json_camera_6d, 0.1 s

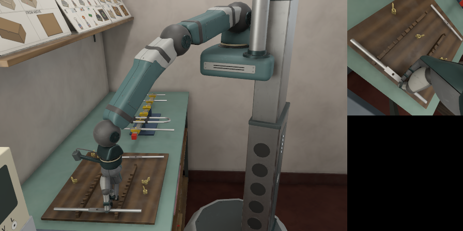R -196 278 868, -3 97 -24, 9 24 97, 0, tips 15 37 124, 16 57 125, 7 43 71. Base. Camera 623, -3 -92 -39
{"arm": {"position": [-0.196, 0.278, 0.868], "rotation": [-0.995, -0.005, 0.099, 0.095, 0.242, 0.966], "gripper": 0.000, "thumb": [0.015, 0.037, 0.124], "index": [0.016, 0.057, 0.125], "middle": [0.007, 0.043, 0.071]}, "base": [0.000, 0.000, 0.000]}

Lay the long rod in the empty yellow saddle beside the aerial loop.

{"arm": {"position": [-0.196, 0.271, 0.865], "rotation": [-0.995, -0.005, 0.099, 0.094, 0.242, 0.966], "gripper": 0.000, "thumb": [0.016, 0.046, 0.121], "index": [0.018, 0.049, 0.122], "middle": [0.007, 0.043, 0.069]}, "base": [0.000, 0.000, 0.000]}
